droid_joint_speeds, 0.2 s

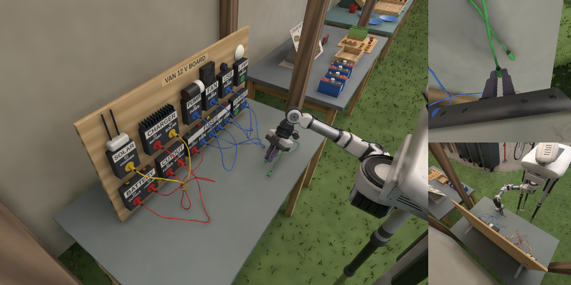R joints 91 67 -79 114 96 -91 -50, 637 -156 73, 14 47 -87, -95 30 1, 12. Torso joints 665. Base. Camera 328 646 946, 45 -58 -68, -80 -60 -1

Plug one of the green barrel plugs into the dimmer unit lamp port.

[0.31, 0.15, 0.23, 0.08, -0.08, 0.16, 0.84, 1.00, -0.011, 0.000, 0.000, 0.00]
